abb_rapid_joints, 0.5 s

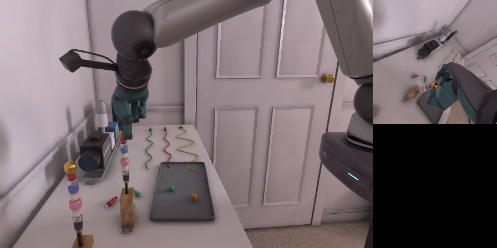R joints -15 40 0 73 -40 68 99, 646 43 214, -1 0 -100, 37 -93 0, 14, tips 18 26 106, 17 68 108, 6 43 73, -10 40 63, -22 40 57. Torso joints 627. Base. Camera 507 572 401, 1 -96 -28, -100 -1 0
MoveAbsJ [-15.1,40.1,-0.1,72.9,-40.0,67.9,98.9], vmax, fine, tool0;
g_MoveTo 14.3;
Set_thumb [17.5,26.1,106.5];
Set_index [17.4,67.8,107.7];
Set_middle [5.9,43.0,73.2];
Set_ring [-9.8,40.2,62.7];
Set_little [-21.6,39.6,56.7];
Set_torso [626.9];
Set_base [0.0,0.0,0.0];

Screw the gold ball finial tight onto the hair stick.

MoveAbsJ [11.4,30.9,22.1,90.5,-38.2,28.4,39.0], vmax, fine, tool0;
g_MoveTo 14.4;
Set_thumb [17.4,25.5,106.9];
Set_index [17.4,67.1,107.7];
Set_middle [6.6,43.8,73.9];
Set_ring [-9.8,40.2,65.8];
Set_little [-21.6,39.5,59.2];
Set_base [-0.1,0.1,0.0];
